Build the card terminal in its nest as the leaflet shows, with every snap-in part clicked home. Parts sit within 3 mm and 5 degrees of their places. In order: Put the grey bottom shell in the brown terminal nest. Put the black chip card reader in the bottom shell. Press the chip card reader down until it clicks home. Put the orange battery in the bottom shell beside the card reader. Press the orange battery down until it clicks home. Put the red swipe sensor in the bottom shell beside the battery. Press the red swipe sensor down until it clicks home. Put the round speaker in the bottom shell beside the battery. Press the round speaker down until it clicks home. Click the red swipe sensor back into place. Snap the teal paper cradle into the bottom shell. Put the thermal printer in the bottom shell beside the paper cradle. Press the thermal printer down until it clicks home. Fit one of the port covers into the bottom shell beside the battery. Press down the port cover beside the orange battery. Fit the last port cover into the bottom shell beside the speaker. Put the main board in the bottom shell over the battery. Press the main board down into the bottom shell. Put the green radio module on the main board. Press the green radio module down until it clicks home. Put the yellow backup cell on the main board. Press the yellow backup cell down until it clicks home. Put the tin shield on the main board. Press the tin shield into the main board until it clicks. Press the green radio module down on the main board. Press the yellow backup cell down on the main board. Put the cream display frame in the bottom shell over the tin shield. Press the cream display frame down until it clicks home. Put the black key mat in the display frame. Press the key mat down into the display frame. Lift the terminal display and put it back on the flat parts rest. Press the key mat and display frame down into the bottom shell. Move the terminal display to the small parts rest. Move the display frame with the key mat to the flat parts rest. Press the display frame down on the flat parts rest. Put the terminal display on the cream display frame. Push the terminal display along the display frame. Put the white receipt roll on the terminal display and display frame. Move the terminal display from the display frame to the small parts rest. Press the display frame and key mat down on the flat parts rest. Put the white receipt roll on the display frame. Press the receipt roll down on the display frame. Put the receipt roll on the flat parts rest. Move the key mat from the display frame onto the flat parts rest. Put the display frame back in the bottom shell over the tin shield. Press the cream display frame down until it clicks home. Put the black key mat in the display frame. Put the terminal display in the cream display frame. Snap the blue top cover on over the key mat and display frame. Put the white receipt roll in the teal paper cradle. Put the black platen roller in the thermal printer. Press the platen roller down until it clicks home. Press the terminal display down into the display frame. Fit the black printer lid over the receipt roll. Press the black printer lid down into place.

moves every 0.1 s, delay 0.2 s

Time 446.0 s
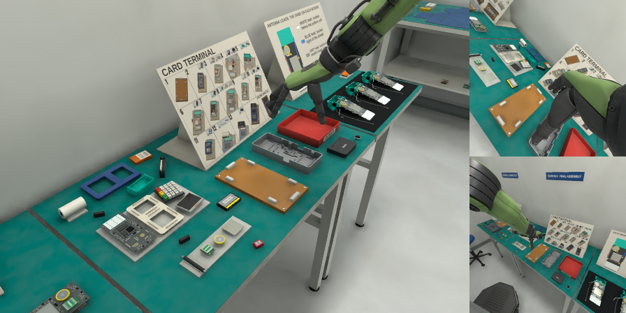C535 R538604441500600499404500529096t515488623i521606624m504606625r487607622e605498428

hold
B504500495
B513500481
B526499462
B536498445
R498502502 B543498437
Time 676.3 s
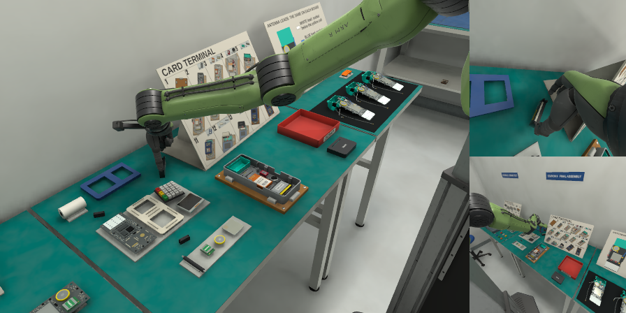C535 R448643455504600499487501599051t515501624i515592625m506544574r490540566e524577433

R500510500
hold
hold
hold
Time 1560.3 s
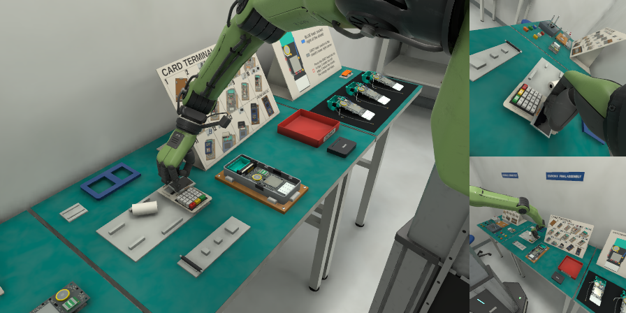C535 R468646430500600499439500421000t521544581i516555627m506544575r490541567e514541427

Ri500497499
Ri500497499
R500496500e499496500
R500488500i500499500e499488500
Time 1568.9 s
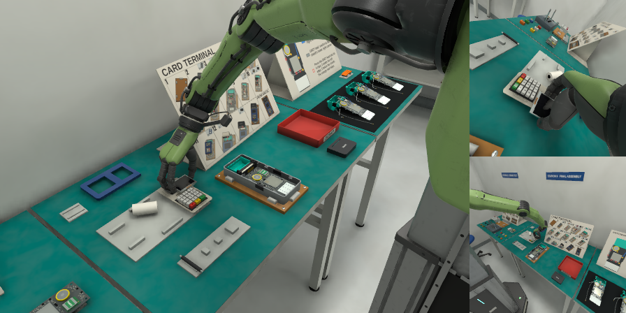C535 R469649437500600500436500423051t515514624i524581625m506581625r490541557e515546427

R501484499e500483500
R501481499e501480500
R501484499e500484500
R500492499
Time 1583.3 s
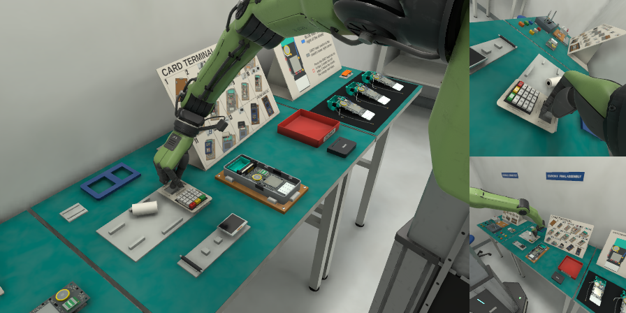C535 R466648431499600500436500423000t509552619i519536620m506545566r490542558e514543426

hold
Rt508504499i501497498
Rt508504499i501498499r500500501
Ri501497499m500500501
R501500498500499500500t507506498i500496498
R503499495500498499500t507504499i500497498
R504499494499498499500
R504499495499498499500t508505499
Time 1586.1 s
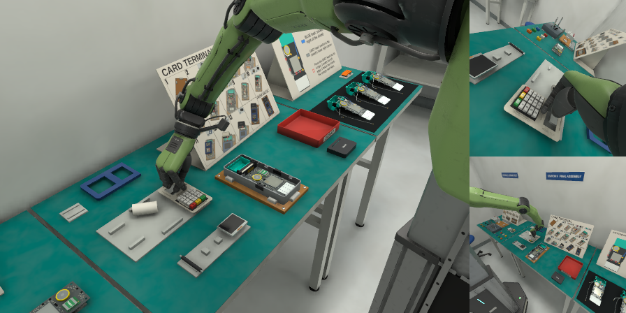C535 R469648427502600499442500419000t509553619i520535619m506545567r490542559e513541427

R500498500t508510496i501493496m500500498
R500493500t508507498i501496498m500500499e500493500
R500487500t508507498m500499500r500499500e500488500
R501486499t508505499i501498499r500499501e500486500
R501490499t508502500i500501500m500499501
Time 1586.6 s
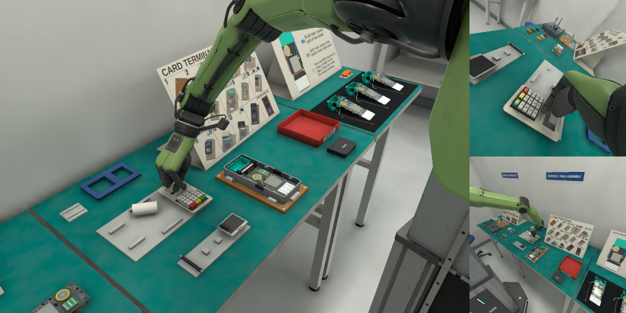C535 R468647427502600499442500419000t509553619i519535619m506545566r490543558e513540427

Rt508500501i500502501r500500501
Rt507500501i499503501m500499501r500500502
Rt507499501i499504502m500499501
Rt507497502i499506503m500500502
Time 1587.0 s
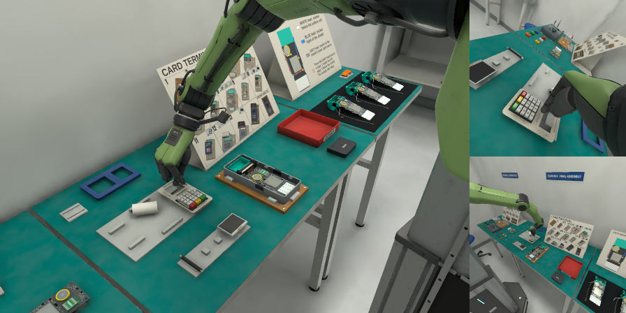C535 R469642427502600499442500419000t509551620i519537620m506544567r490542559e513536427

Rt507496502m500500502r500499501
Rt507498501i499505502
Rt507497502
Rt507502500i500499500
Rt508505498i501497498
Rt508501500i500501500m500500499
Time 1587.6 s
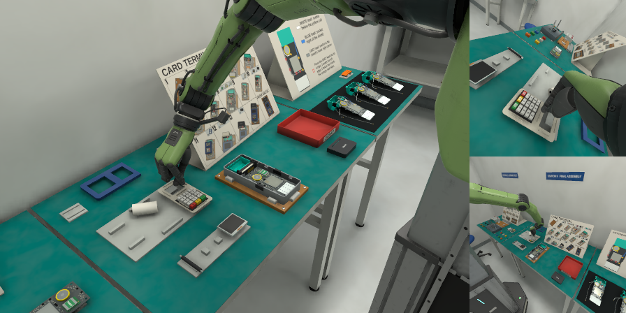C535 R469643427502600499442500419000t508550620i519538621m506544569r490541561e513536427

Rt507503499i500501500
Rt510524486i504481486m500500498r500501498
R500498500m500500497r500500497
R500494500i504484488m500500497r500501497e500494500
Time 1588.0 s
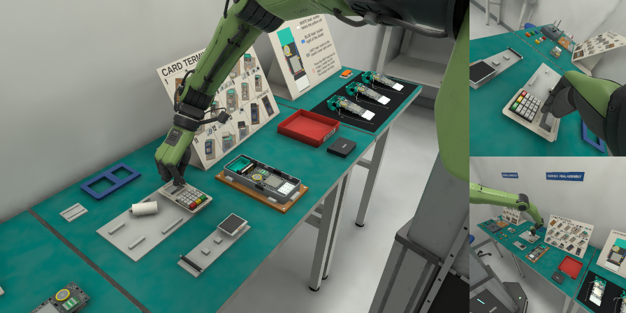C535 R469643427502600499442500419000t509551620i519536619m506544568r490541561e513536427

R500490500t510519489i503486490m500500497r500501497e500490500
R501491499t510518490i503487491m500500497
Rt509511495i502494496r500501498
Rt509512494i502491494r500501500
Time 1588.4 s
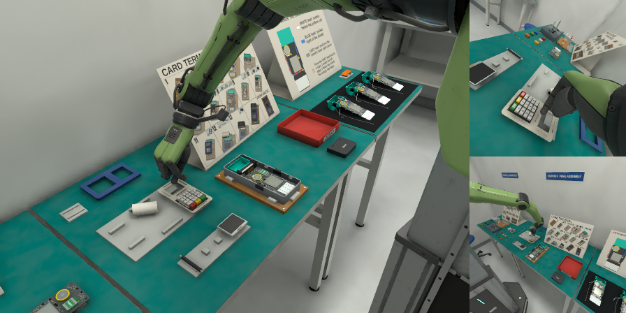C535 R468640427502600499442500419000t509556617i520531616m506546567r490542558e513534427

Rt509514493i502489492
Rm500499499
hold
Rt508510496i501496498
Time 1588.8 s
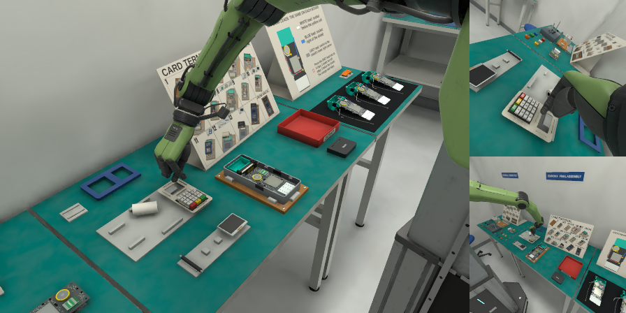C535 R469640427502600499442500419000t509555617i520533618m506546565r490543557e513533427

Rt524518492i497521509m500495511r500498504
Rt538525485i497557510m498512546r499496528
Rt546533475i501586494m497561559r497527558
Rt547541463i503598476m498606532r493583549
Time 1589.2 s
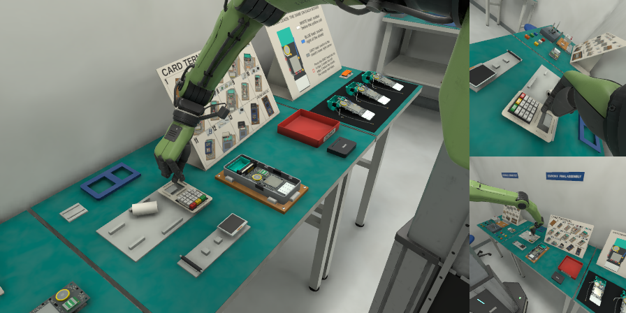C535 R469639427502600499442500419000t511555619i519541622m506542570r490541560e513533427

Rt544538460i506589476m499599507r493603508
Rt540527464i503566473m501556481r496572479
Rt509511481i504512490m501511491r500518489
Rt502496502i497484513m500487508r500494504
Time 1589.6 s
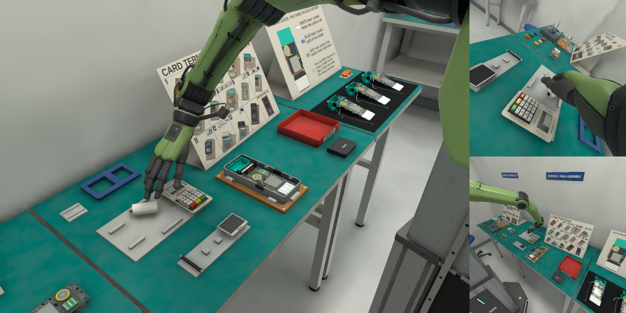C535 R469639427502600499442500419029t557595587i525634607m504643612r483631610e513533427

Rt498481510i490450526m500437515r502455519
R500500500t485468511i490425521m501405486r505415497
Rt472459501i495432506m502422458r507416460
Rt472464492i499462497m501464458r505453447
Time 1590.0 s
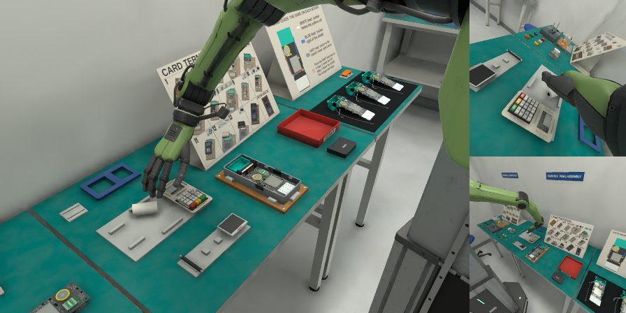C535 R469639427502600499442500419000t555588587i520604625m504601625r484608619e513533427

Rt479476492i500489498
Rt491489497i500498499
Rt498497498i499500500m500500494r500500497
R499500501500501500500t498497499i500495499
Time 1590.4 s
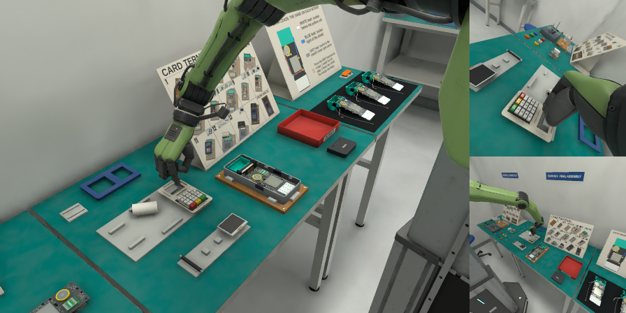C535 R469640427502600499442500419000t524548582i517553626m506543580r490540568e513533427

R497501505501503501500
R496501509501504501500
R495501510501504501500
R496501508501504501500
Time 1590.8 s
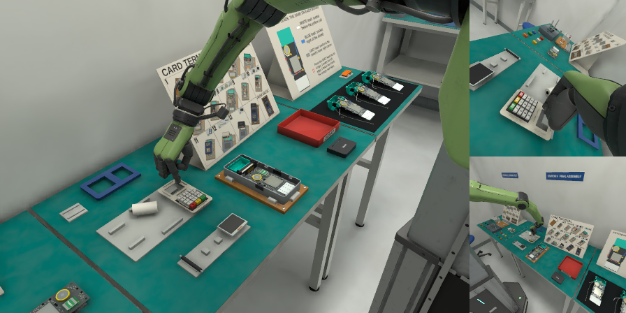C535 R468640428501600500440500420000t521544581i517547624m506544574r490540566e513533427

hold
hold
hold
R501501500
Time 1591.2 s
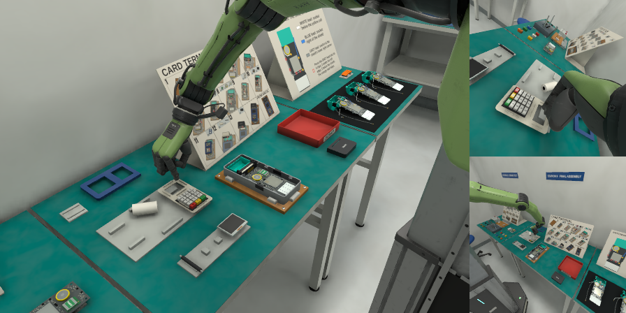C535 R466640431500600500436500423000t521544581i517546624m506544574r490540566e513535427

R500507500e501508500
R500514500e500514500
R500516500e500517500
R499511500e500512500
hold
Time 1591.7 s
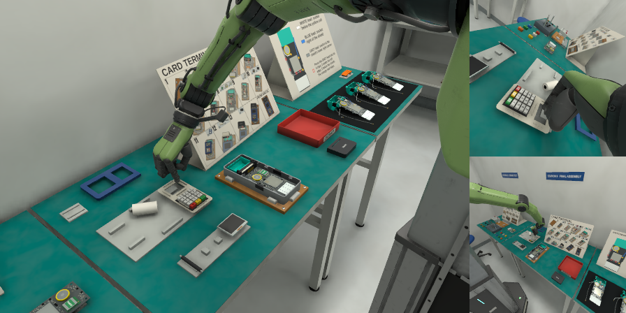C535 R466643431500600501436500423000t521544581i517546624m506544574r490540566e514538427

R500500499
hold
hold
hold
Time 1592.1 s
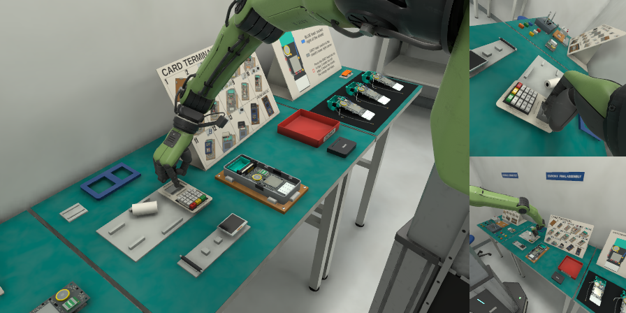C535 R466646431500600501436500423000t521544581i517546624m506544574r490540566e514541427

hold
R500501500
R501502500
R500503500
R500504500
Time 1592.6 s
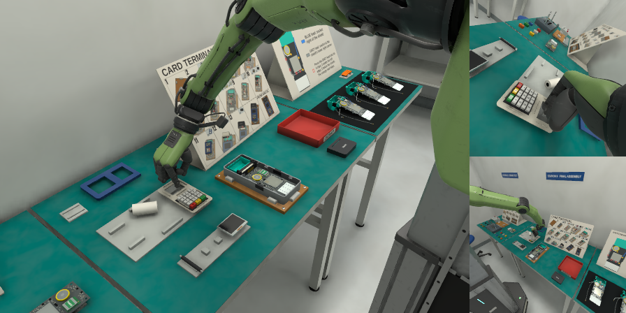C535 R466646431500600501436500423000t521544581i517546624m506544574r490540566e514541427

R500504500e500504500
R500504499
R500503500
R500502500
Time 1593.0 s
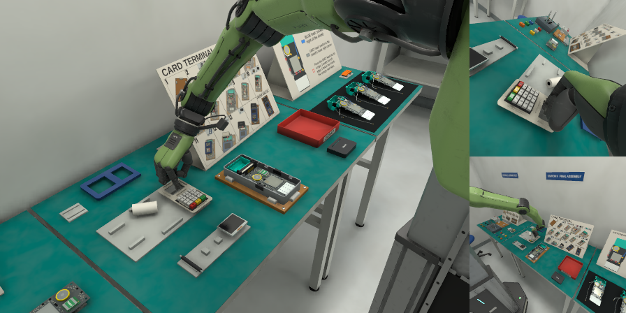C535 R466648431500600501436500423000t521544581i517546624m506544574r490540566e514542427

hold
hold
R500500499
R501500497499499500500
R502500496499498500500
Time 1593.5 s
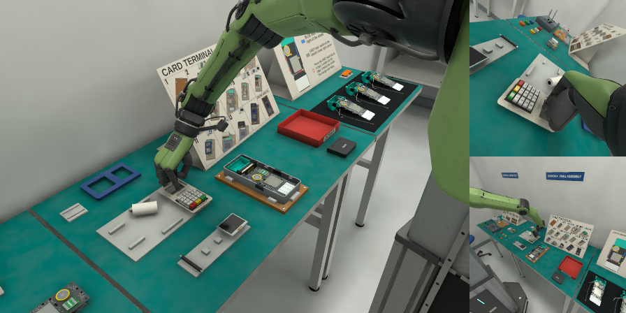C535 R466649431500600501436500423000t521544581i517546624m506544574r490540566e514543427

R502500495499498499500
R503500496
R503500496499498499500
R503500496
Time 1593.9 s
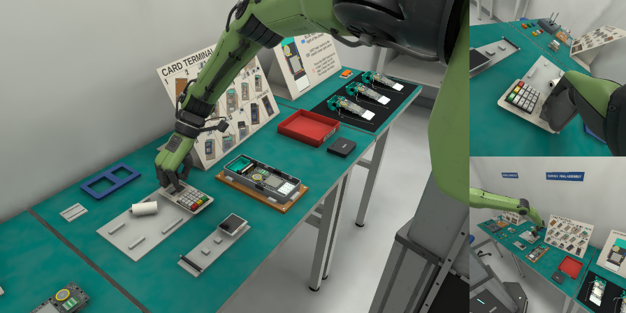C535 R467649429500600500438500422000t521544581i517546624m506544574r490540566e514543427

R503499495500498500500
R502499496500498499500
R502499496
R502500496i500502501
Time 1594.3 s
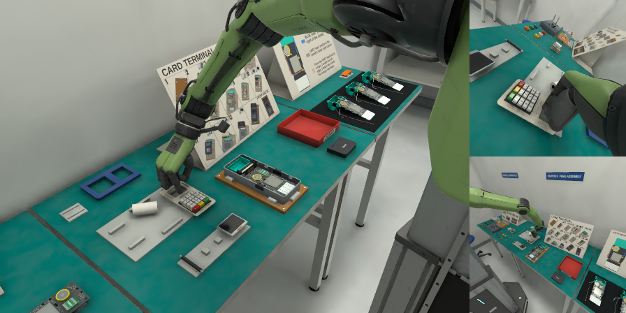C535 R468649428501600499440500420000t521544581i517546624m506544574r490540566e514542427

hold
Ri500503501
hold
hold
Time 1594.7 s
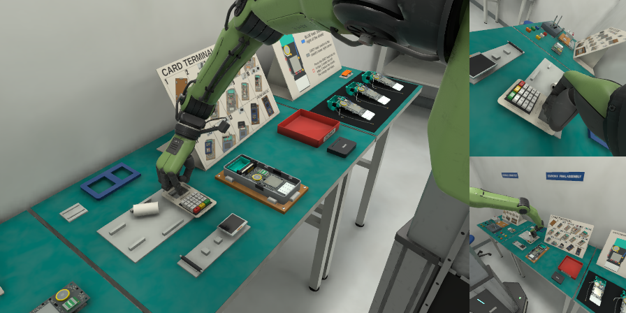C535 R469649427502600499441500420000t521544581i517548624m506544574r490540566e513542427

R499499500i499501500
R498498501
hold
Ri500499500
Ri500498500
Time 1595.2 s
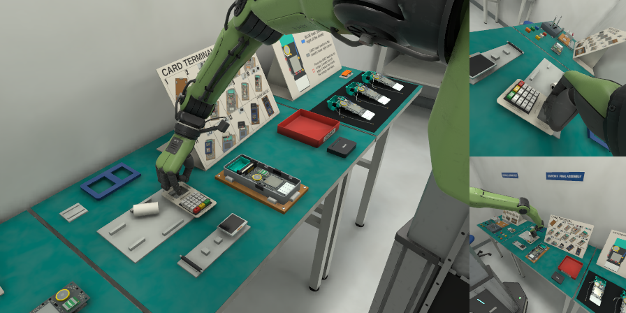C535 R468648427502600499441500420000t521544581i517549625m506544574r490540566e513542427

Ri500499500
R500499500
R500495500e500496500
R500487500e500488500
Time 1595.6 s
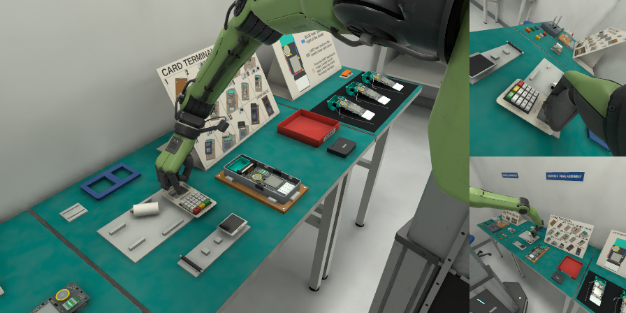C535 R468648427502600499441500420000t521544581i517548625m506544574r490540566e513541427

R501481500e500482500
R501481500e500482500
R501488500
hold
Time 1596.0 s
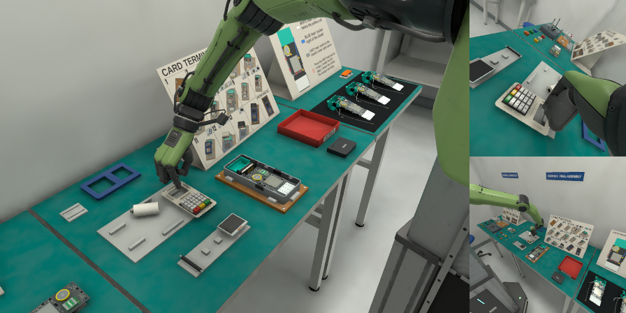C535 R468643427502600499441500420000t521544581i517548625m506544574r490540566e513537427

hold
hold
hold
R500499499
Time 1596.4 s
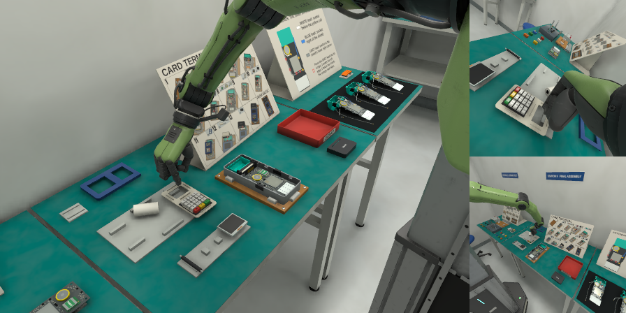C535 R468641427502600499441500420000t521544581i517548625m506544574r490540566e513534427

hold
hold
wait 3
R502492498498496498500
R504485496496492497500
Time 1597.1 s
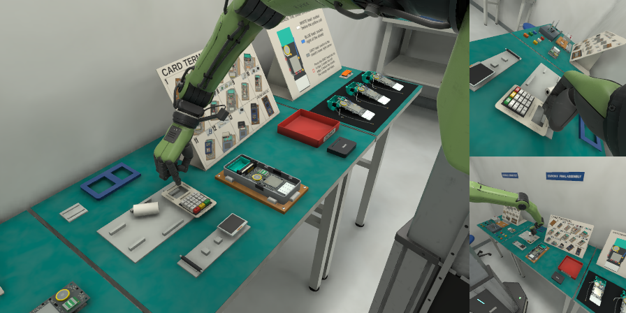C535 R468641427502600499441500420000t521544581i517548625m506544574r490540566e513534427

R504482495495490496500
R505483495495491495500
R503488496
R502495498498498498500
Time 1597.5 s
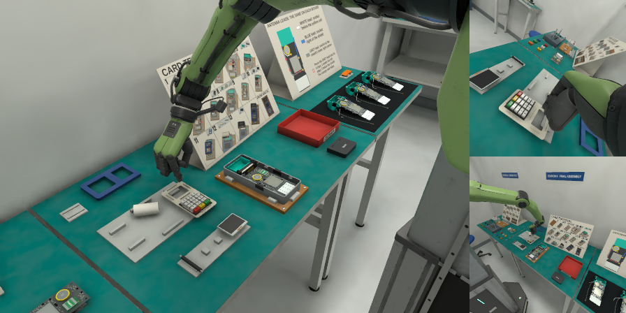C535 R470636426506600495448498415000t521544581i517548625m506544574r490540566e510531427

hold
hold
R500500500500500500500
hold
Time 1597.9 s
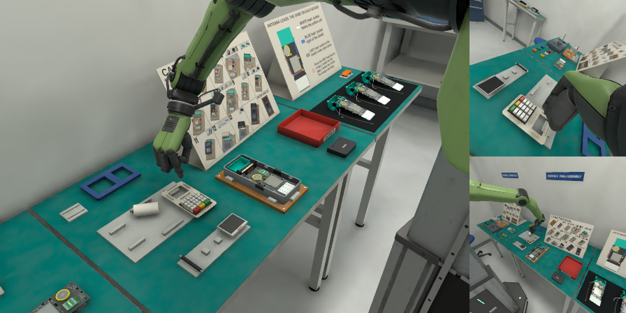C535 R471633425510599492452497412000t521544581i517548625m506544574r490540566e508529427

R500502500
R500507500e500507500
R500510500e500511500
R500509500
hold
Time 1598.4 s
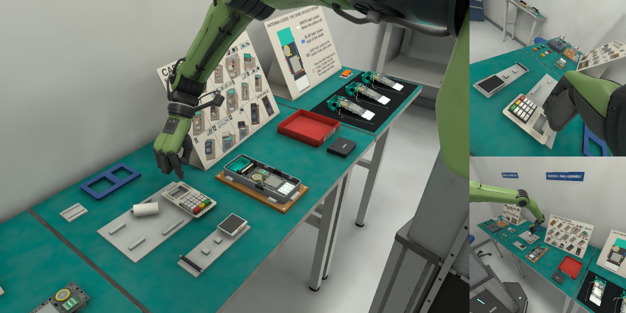C535 R471635425509599492452497412000t521544581i517548625m506544574r490540566e508530427

hold
hold
hold
R500500500
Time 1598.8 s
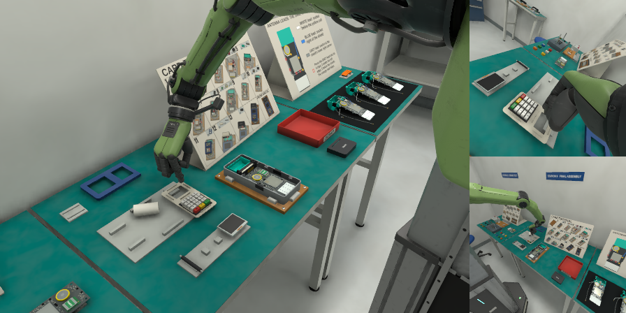C535 R471636425510599492452497412000t521544581i517548625m506544574r490540566e508533427

R500511500502504502500
R501538499508516508500
R502550498510521510500
R503533498507514507500
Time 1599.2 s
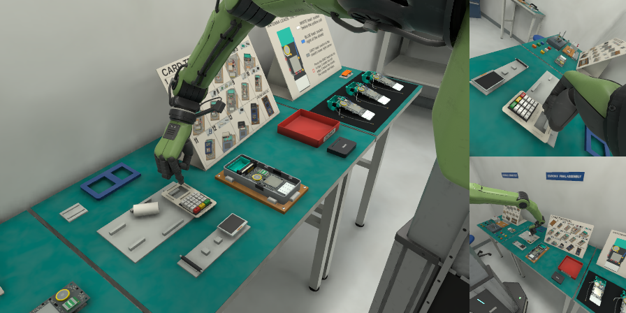C535 R470640425507600494448498414000t521544581i517548625m506544574r490540566e509533427

R500500500500500500500
hold
hold
hold
